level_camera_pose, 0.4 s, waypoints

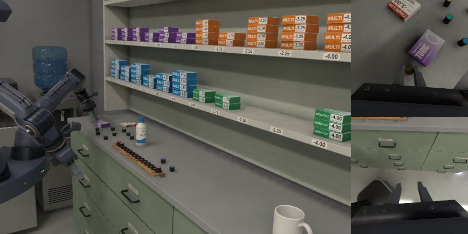R -319 452 1050, 37 87 33, 67 0 -74, 42. L -501 522 2101, 49 86 -14, -26 0 -96, 21. Camera 548, 1 23 97, 100 -4 0
R420613513537587533567500426042 L375631775549586486474500404021

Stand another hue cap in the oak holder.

R420613513537587533567500425042 L375626774549586486473500404009
